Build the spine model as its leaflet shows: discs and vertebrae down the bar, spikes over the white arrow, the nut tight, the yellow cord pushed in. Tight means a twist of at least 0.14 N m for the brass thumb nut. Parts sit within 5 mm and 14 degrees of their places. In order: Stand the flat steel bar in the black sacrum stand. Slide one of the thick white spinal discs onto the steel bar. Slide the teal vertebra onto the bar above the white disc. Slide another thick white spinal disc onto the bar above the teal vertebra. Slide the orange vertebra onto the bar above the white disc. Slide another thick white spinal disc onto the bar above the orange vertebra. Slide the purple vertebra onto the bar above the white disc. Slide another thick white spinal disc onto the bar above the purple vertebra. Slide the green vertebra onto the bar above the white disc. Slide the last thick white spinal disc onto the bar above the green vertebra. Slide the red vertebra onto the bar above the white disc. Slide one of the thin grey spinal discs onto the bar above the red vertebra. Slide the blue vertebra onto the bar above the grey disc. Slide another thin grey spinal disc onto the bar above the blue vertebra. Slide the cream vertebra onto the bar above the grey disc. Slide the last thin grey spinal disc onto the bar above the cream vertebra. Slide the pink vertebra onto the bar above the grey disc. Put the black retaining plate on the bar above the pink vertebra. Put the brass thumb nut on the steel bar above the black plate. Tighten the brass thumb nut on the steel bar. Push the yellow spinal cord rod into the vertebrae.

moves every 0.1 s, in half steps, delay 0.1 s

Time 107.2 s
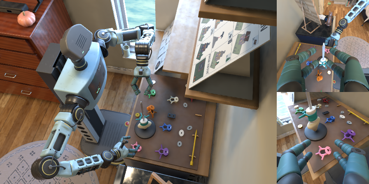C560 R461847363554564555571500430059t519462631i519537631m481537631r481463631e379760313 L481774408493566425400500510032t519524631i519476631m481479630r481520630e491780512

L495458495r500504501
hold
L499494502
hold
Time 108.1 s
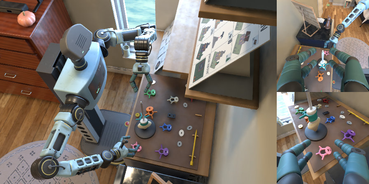C560 R461844364554564555571500430059t519462631i519537631m481537631r481463631e378758313 L481766407492565425401500511032t519524631i519476631m481476631r481524631e492776510

R499446502e498448501 L497444503e501448498
R499444502e499448502 L499444502e501450498
R498452501e498454501 L499452502e501456498
R498468501e503468497 L499470502e499466502
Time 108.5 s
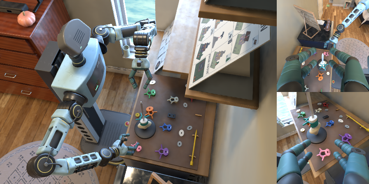C560 R461835364554564555571500430059t519462631i519537631m481537631r481463631e378749313 L480757407492566425401500511032t519524631i519476631m481476631r481524631e492767509

hold
hold
hold
R499498502
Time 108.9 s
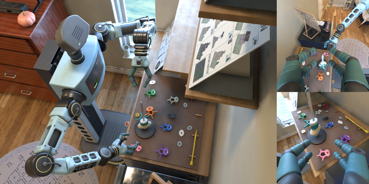C560 R461834364554564555571501430059t519462631i519537631m481537631r481463631e379747313 L480755407492566425401500511032t519524631i519476631m481476631r481524631e492764510

hold
Lt500501500i500499500m500498500r500501500
L494506510503506495500t500513500i500487500m500486500r500513500
L490520519505512488500
L484542533511524479500m500489500
L477564547515534469500
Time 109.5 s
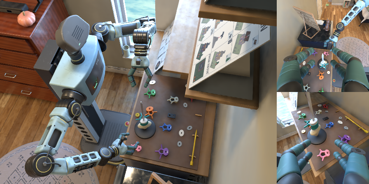C560 R461834364554564555571501430059t519462631i519537631m481537631r481463631e379747313 L480758409492567427401504515052t519535631i519466631m481466631r481534631e491765512

L471580557520542464500
L470588559520546460500
L471590557522550459500
L473592557523552461500
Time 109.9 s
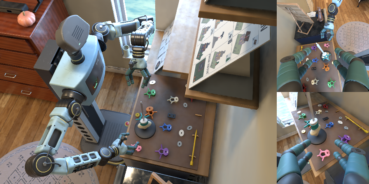C560 R461833364554564555571501430059t519462631i519537631m481537631r481463631e379747313 L475772419491577437412523541057t519537631i519463631m481463631r481537631e488770519

L478590551524554465500
L483588548525556471500
L486586541524558473500
L489586538524558475500
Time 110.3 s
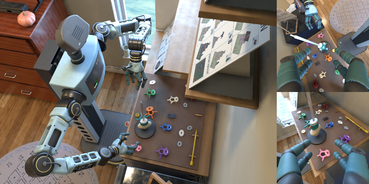C560 R461833364554564555571500430059t519462631i519537631m481537631r481463631e379747313 L471789428489587452437532571058t519537631i519463631m481463631r481537631e485773523

L492584533524560475500
L495584530525560477500
L500582525522560480500
L504580522521562486500
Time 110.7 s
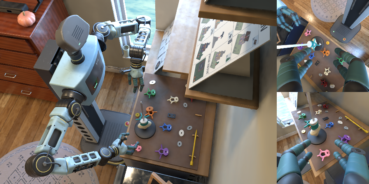C560 R461833364554564555571500430059t519462631i519537631m481537631r481463631e379747313 L470804433488594469472527592058t519537631i519463631m481463631r481537631e484777522

L507576519522564490500
L508576516523564494500
L511574512521564494500
L514574507521564494500
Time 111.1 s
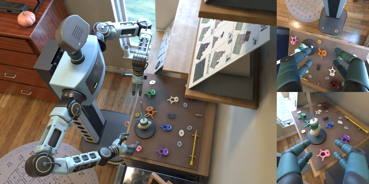C560 R461833364554564555571500430059t519462631i519537631m481537631r481463631e379747313 L472819437485598487511514598058t519537631i519463631m481463631r481537631e485780518

L517574504520564497500
L523572500520564499500
L526570495519564503500e513506445
L527568491519564508500e512504437
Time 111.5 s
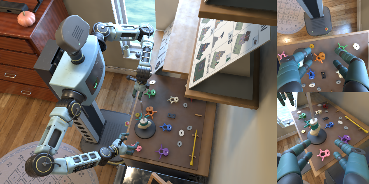C560 R461833364554564555571500430059t519462631i519537631m481537631r481463631e379747313 L476832437484599506549502587058t519537631i519463631m481463631r481537631e487782509

L528568489518564512500
L531568486518564512500
L533566483518562512500
L530562482517558510500
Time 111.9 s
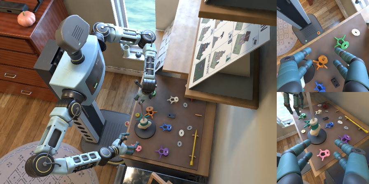C560 R461833364554564555571500430059t519462631i519537631m481537631r481463631e379747313 L481845435482595525579499561058t519537631i519463631m481463631r481537631e488784496

L525550483513548509500
L519536487510536506500
L511522493505524503500
hold
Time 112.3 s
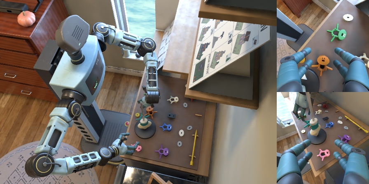C560 R461834363554564555571501430059t519462631i519537631m481537631r481463631e379747313 L486853433485591538593500536058t519537631i519463631m481463631r481537631e487785486

hold
hold
hold
L500520500500498500500
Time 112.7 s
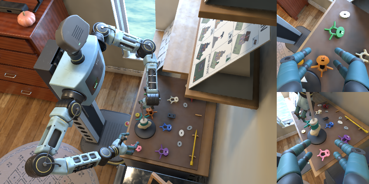C560 R461833364554564555571500430059t519462631i519537631m481537631r481463631e379747313 L486854432487591539594500533058t519537631i519463631m481463631r481537631e487785485

L500538500500496500500
L498550501
L499548502
L498538501
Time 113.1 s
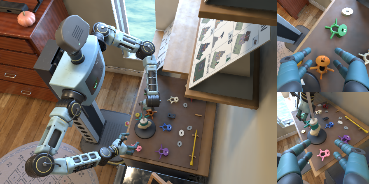C560 R461833364554564555571501430059t519462631i519537631m481537631r481463631e379747313 L486861432486591539594500535058t519537631i519463631m481463631r481537631e485789483

L498526501
L499514502
L499506502
hold
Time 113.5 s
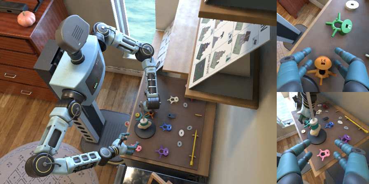C560 R461833364554564555571501430059t519462631i519537631m481537631r481463631e379747313 L486865432486591539594500535058t519537631i519463631m481463631r481537631e484790483

hold
hold
Lt500488500i500511500m500511500r500489500
Lt500497500i500505500m500505500r500495500
Lt500497500
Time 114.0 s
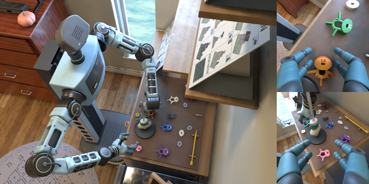C560 R461833364554564555571501430059t519462631i519537631m481537631r481463631e379747313 L486866432486591538594500535046t519531631i519469631m481469631r481531631e484790483

Lt500495500i500505500m500505500r500495500
Lt500495500m500505500
Lt500495500i500505500m500505500r500495500
Lt500499499m500503499r500497499
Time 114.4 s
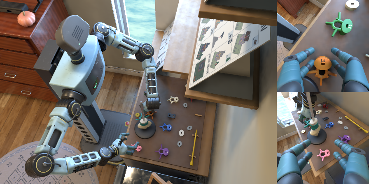C560 R461833364554564555571501430059t519462631i519537631m481537631r481463631e379747313 L486865432486591538594500535038t519527631i519472631m481470631r481530632e484790483

Lt500496498i500506498m500508498r500491498
Lt500493498i500511497m500514497r500486497
Li500511497m500514497r500485497
Li500507498
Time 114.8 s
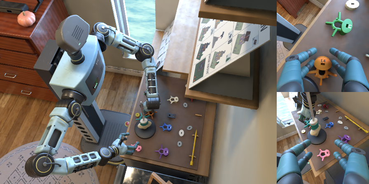C560 R461833364554564555571501430059t519462631i519537631m481537631r481463631e379747313 L486866432486591538594500535024t519521629i519481629m481471631r481529631e484790483

Lt500504502i500493502m500504500r500496500
Lr500496500
Lm500505500r500495500
L499486502i500496501m500506499r500493499
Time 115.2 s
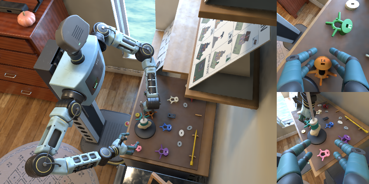C560 R461833364554564555571500430059t519462631i519537631m481537631r481463631e379747313 L486865432486591538594500535033t519525631i519476631m481471632r481530632e484790483

L499464502m500507499
L492438510498496499500m500508499r500492499
L479420522491488496500m500509499r500491499
L457424540483476492500r500490498e517474589
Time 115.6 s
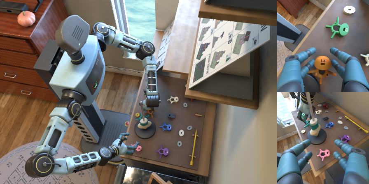C560 R461834363554564555571501430059t519462631i519537631m481537631r481463631e379747313 L485857433486592536593499537034t519525631i519475631m481471632r481529632e487787488

L433446559474462486500m500510498
L422458559473448484500m500511498r500489498
L430454541479438489500
L446446516488432493500m500512497r500488497
